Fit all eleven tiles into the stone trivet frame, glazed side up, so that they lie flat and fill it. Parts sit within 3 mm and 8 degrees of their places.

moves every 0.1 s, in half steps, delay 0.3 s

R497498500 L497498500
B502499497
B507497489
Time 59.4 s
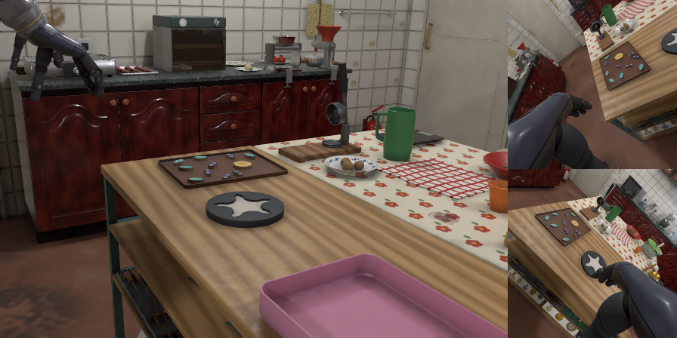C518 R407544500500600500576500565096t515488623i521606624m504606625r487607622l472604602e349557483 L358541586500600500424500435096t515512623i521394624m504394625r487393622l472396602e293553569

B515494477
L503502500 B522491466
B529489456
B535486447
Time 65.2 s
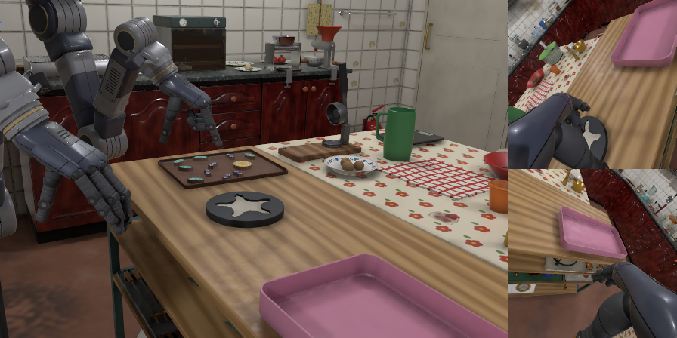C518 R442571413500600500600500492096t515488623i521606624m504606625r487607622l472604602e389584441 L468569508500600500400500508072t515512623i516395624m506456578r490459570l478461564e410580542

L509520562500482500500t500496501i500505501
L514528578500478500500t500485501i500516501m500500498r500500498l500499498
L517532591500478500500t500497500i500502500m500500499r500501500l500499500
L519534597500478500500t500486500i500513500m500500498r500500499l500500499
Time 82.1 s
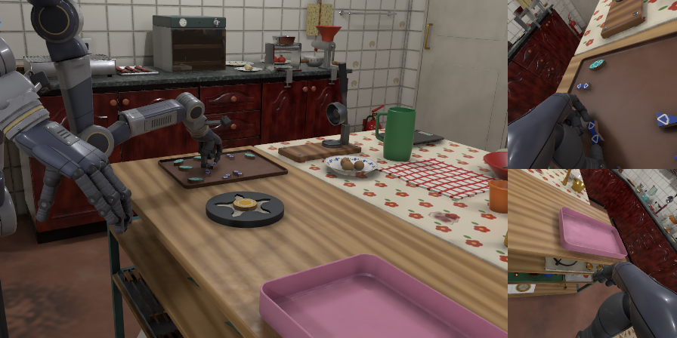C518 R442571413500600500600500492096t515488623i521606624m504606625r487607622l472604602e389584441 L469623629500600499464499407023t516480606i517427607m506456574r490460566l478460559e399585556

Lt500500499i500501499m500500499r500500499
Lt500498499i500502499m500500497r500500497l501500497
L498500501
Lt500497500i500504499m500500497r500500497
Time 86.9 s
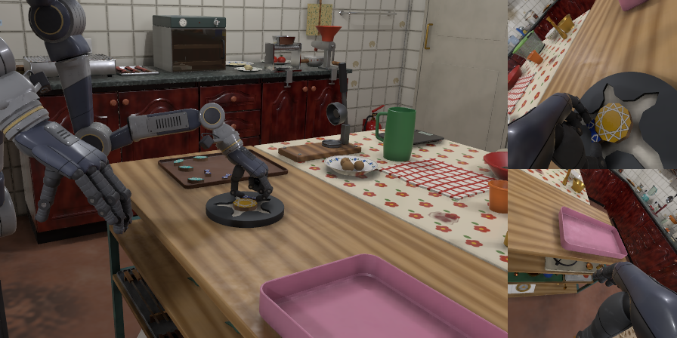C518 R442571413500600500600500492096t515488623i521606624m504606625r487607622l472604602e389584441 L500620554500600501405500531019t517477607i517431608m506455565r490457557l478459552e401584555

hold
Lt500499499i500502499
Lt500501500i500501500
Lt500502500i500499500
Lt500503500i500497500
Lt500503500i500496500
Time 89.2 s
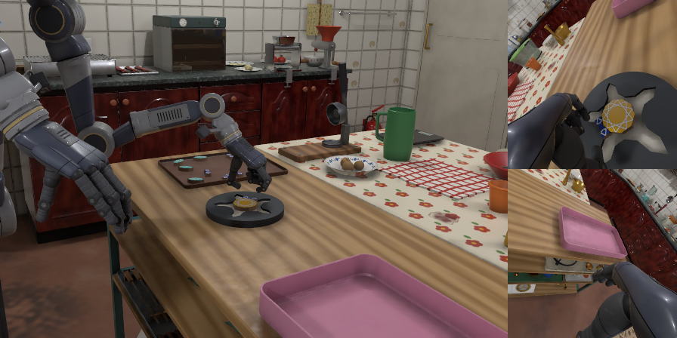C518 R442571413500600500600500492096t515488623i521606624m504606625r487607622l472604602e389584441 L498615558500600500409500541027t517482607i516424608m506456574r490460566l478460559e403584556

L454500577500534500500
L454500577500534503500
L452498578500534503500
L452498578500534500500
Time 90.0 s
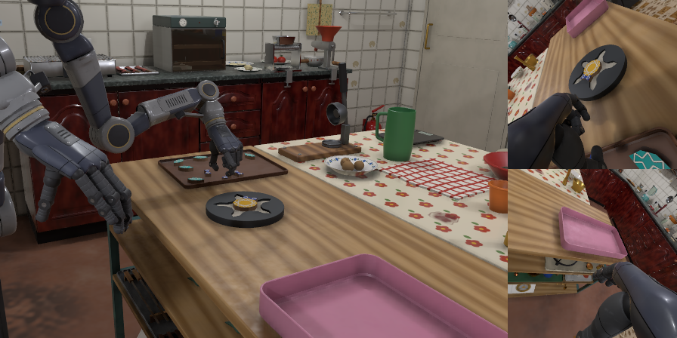C518 R442571413500600500600500492096t515488623i521606624m504606625r487607622l472604602e389584441 L478615590501600500442501582027t517482607i516424608m506456574r490460566l479461560e410581567

L472508544500532500500
L482508530501526502500
L488508518501518502500
L493504507500510500500
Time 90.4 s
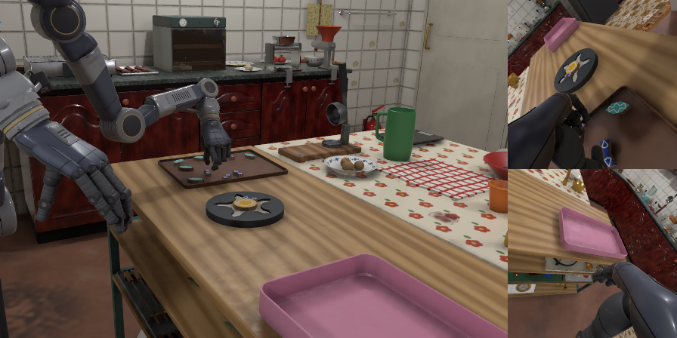C518 R442571413500600500600500492096t515488623i521606624m504606625r487607622l472604602e389584441 L469616605501600499466501594027t517482607i516424608m506456574r490460566l479461560e414577577

L497500502
hold
hold
hold
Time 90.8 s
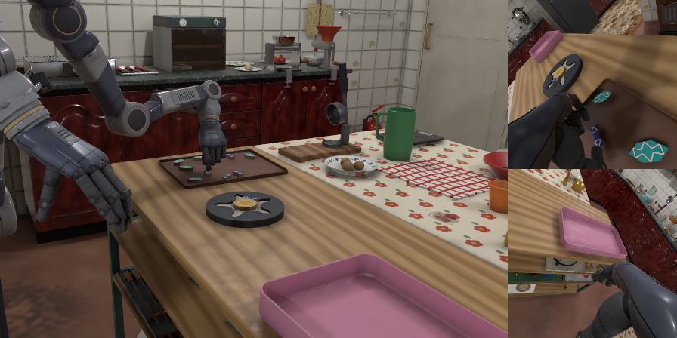C518 R442571413500600500600500492096t515488623i521606624m504606625r487607622l472604602e389584441 L467618610500600499480501598027t517482607i516424608m506456574r490460566l479461560e416575582

L499508498502502499500
L500516497
L499518498500502500500
L500518500t500496500i500505500
L500512500t500495500
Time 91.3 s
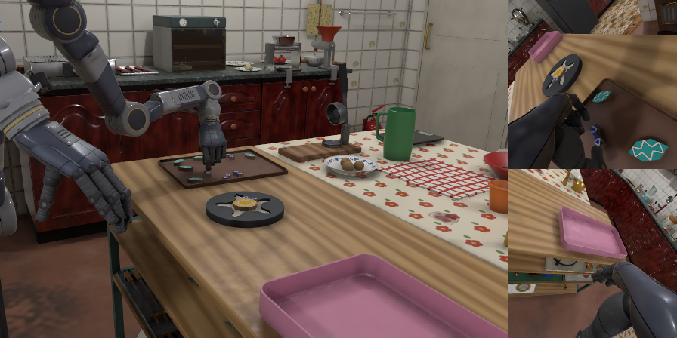C518 R442571413500600500600500492096t515488623i521606624m504606625r487607622l472604602e389584441 L467619610500600500481500598027t517482607i516424608m506456574r490460566l479461560e416575582

L497506500i500505500
L497502500i501505500
Li501505500
Lt500502499i500502499l500500499
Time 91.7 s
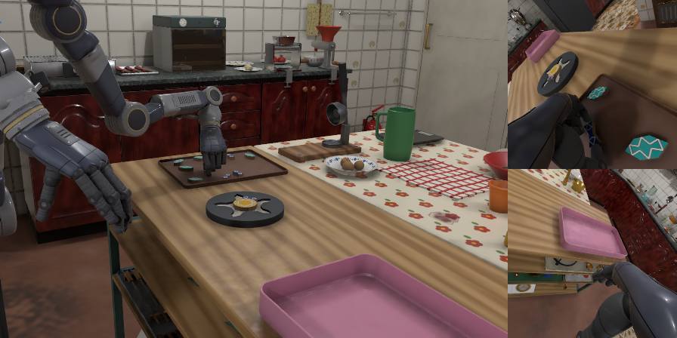C518 R442571413500600500600500492096t515488623i521606624m504606625r487607622l472604602e389584441 L467623610500600500482500598022t517479607i517428608m506456574r490460566l479461560e416575582

Lt500499499i500503498m500500497r500499498l500500498
Lt500498499i500502498r500500497l501500497
Lt501495499i501504499m500500497r500500497
Lm500500497r500500497l501500497
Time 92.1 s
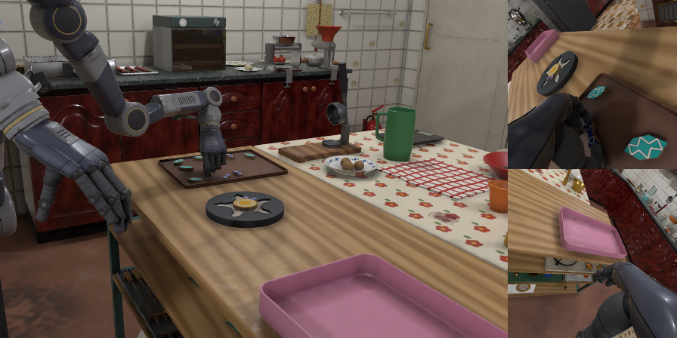C518 R442571413500600500600500492096t515488623i521606624m504606625r487607622l472604602e389584441 L467623610500600500482500598020t516479607i517431608m506456574r490460566l479461560e416575582

Lm500500497r500500497
Lt500497499m500500497r500500497l500500498
Lm500500497r500500497l500499498
L499496498
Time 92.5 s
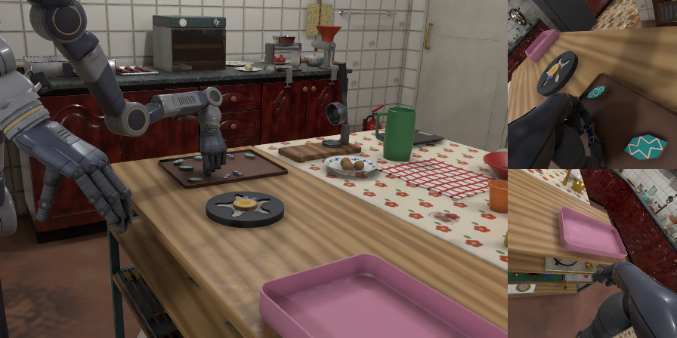C518 R442571413500600500600500492096t515488623i521606624m504606625r487607622l472604602e389584441 L467623610500600500482500598019t517477606i517431608m506456570r490460562l479461557e416575582

L499484498i500505498m500500497r500499498l500499498
L498470497
L502466486500496500500
L507470468501492502500r499499499l500499499
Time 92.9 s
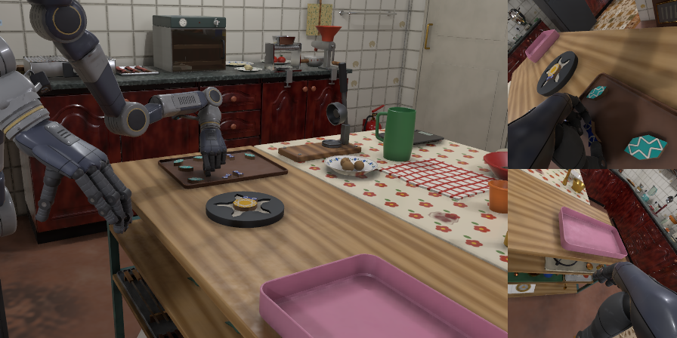C518 R442571413500600500600500492096t515488623i521606624m504606625r487607622l472604602e389584441 L467623610500600500482500598018t517477606i517431608m506456566r490460559l479460554e416575582

L515474445501488502500
L521478426500486500500
L524486412499488498500
L526496406499488498500
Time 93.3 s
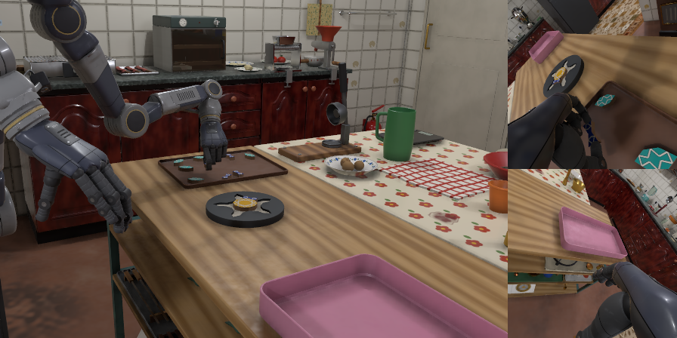C518 R442571413500600500600500492096t515488623i521606624m504606625r487607622l472604602e389584441 L468617607500600500479500598018t517477607i517431608m506456564r490459558l479460552e415576580

L527500403500486500500
L527500403500486500500
L527500403499486498500
L528500402499486498500
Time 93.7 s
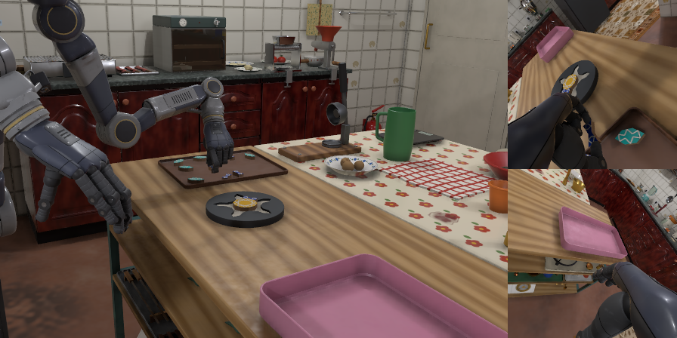C518 R442571413500600500600500492096t515488623i521606624m504606625r487607622l472604602e389584441 L473614588500600500469500595018t517477607i517431608m506456564r490459557l478459552e412580569

L527500403500486500500
L525500404500488500500
L525500411499488498500
L523502422499486498500
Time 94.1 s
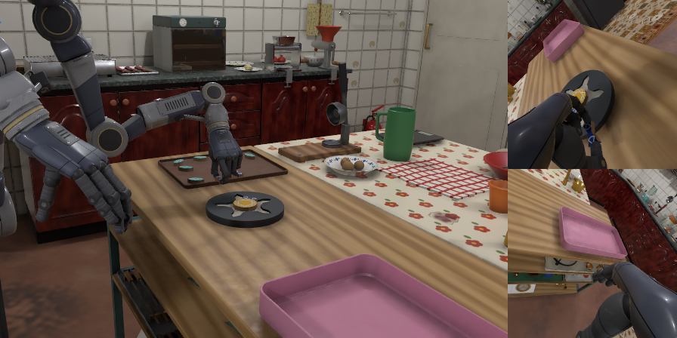C518 R442571413500600500600500492096t515488623i521606624m504606625r487607622l472604602e389584441 L480614566500600501459499591018t517477607i517431608m506456564r490459557l478459552e407583561

L518506438499486498500
L511508453500488497500
L506508471500492497500
L503508483500496500500
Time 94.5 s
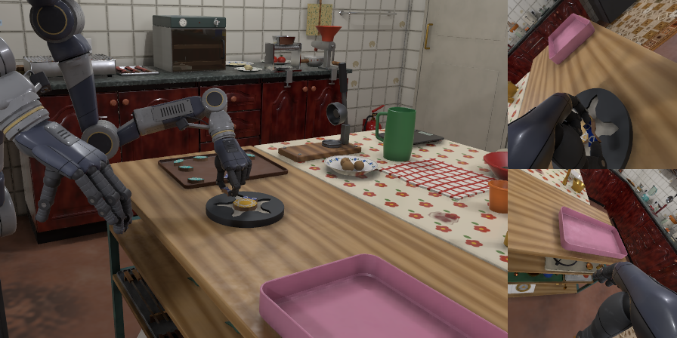C518 R442571413500600500600500492096t515488623i521606624m504606625r487607622l472604602e389584441 L486614546499600501450499587018t517477607i517431608m506456564r490459557l478459552e404584557

L500514493500498500500
L500518500
L498512501
hold
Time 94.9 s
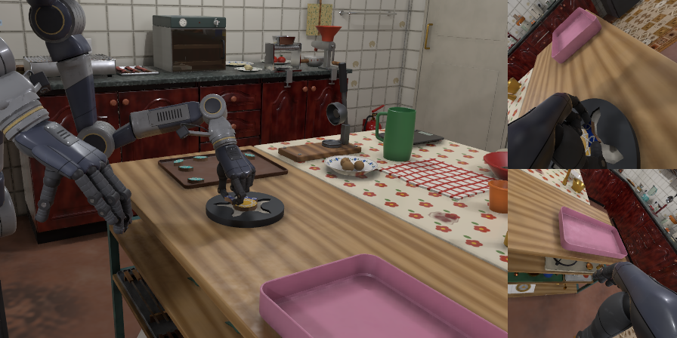C518 R442571413500600500600500492096t515488623i521606624m504606625r487607622l472604602e389584441 L488616538500600501444499583018t517477607i517431608m506456564r490459557l478459552e403584556

L498500501
hold
hold
hold
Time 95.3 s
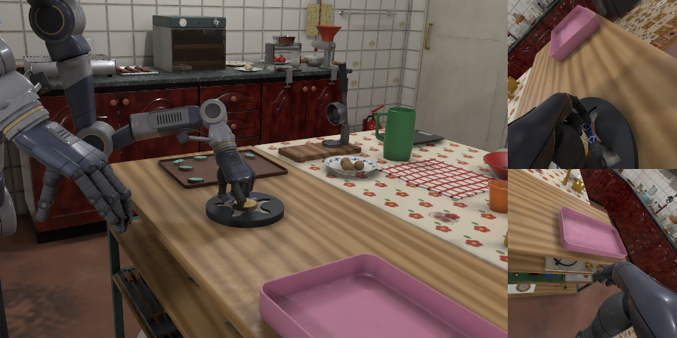C518 R442571413500600500600500492096t515488623i521606624m504606625r487607622l472604602e389584441 L488619538500600501444499583018t517477607i517431608m506456564r490459557l478459552e402584556

L503498505
L507498510
L505502507
L500508503
L498508501
L497506500
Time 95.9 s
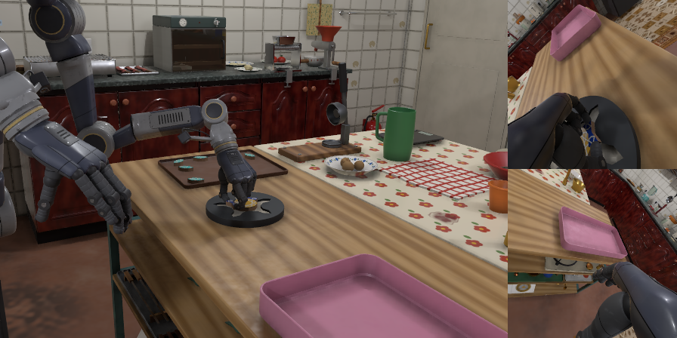C518 R442571413500600500600500492096t515488623i521606624m504606625r487607622l472604602e389584441 L489619539500600501444499583018t517477607i517431608m506456564r490459557l478459552e403584556

hold
hold
Lt499498499r500499500
L498500501
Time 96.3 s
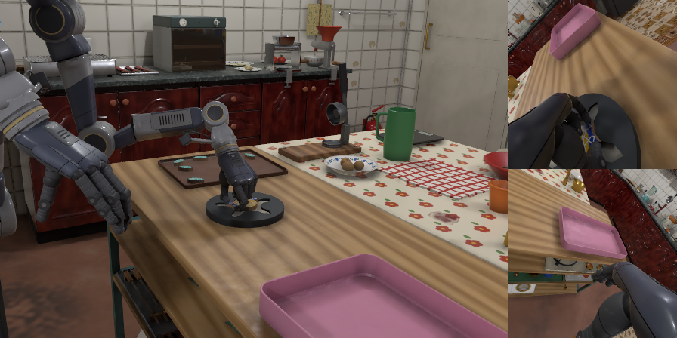C518 R442571413500600500600500492096t515488623i521606624m504606625r487607622l472604602e389584441 L489621540500600501444499583018t517477607i517431608m506456564r490459557l478459552e403584556

Li501504499
Lt500499500i500501500
Lt500501500i500499500r500501500
Lt500503500i499498500
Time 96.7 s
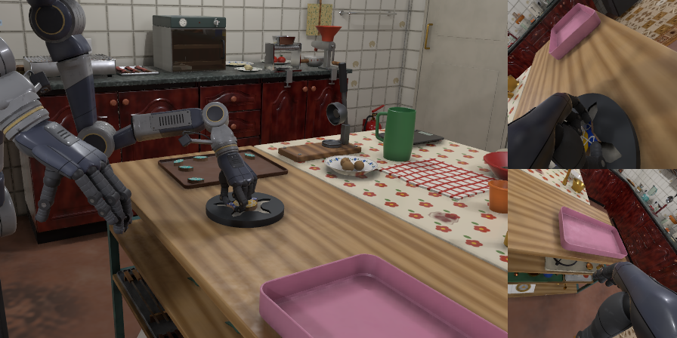C518 R442571413500600500600500492096t515488623i521606624m504606625r487607622l472604602e389584441 L489621539500600501444499583018t517477607i517431608m506456564r490458557l478459552e403584556

Lt500504501i500497500
Lt500503500
Lt500501500i500497500m500500502r500500502l500500502
Lt500500499m500501506r500501504l501502503
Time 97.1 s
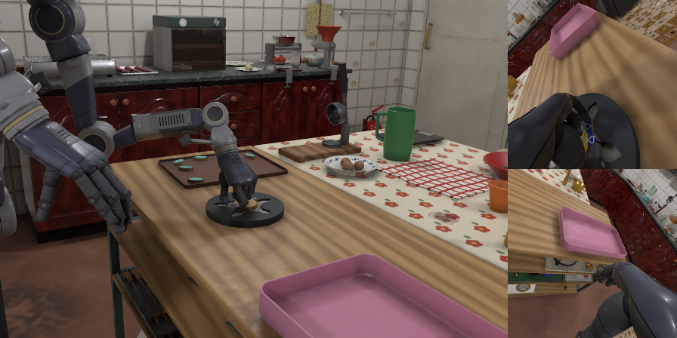C518 R442571413500600500600500492096t515488623i521606624m504606625r487607622l472604602e389584441 L489621540500600501444499583021t517479607i517429608m506456564r490459557l478459552e403584556

Li500499499m500501507l500502505
Lm500500506l500500503
Lm500499504r500500502l500500503
Lr500500502
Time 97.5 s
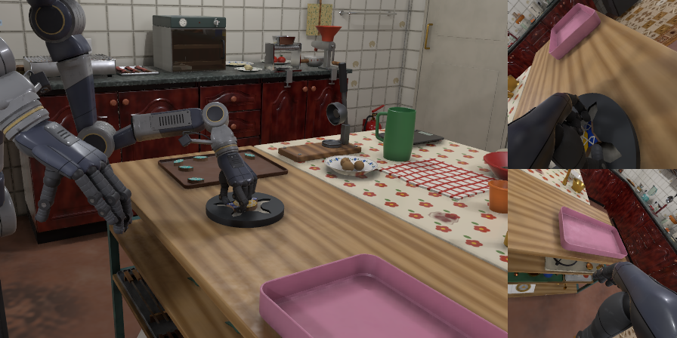C518 R442571413500600500600500492096t515488623i521606624m504606625r487607622l472604602e389584441 L489621540500600501444499583024t517481607i517426608m506457568r490459560l479460554e403584556

Lm500500502r500500502
L498496501t499502500i499498500r500500502l501500502
L498482501r500500502
L500470503r500500502e510498493
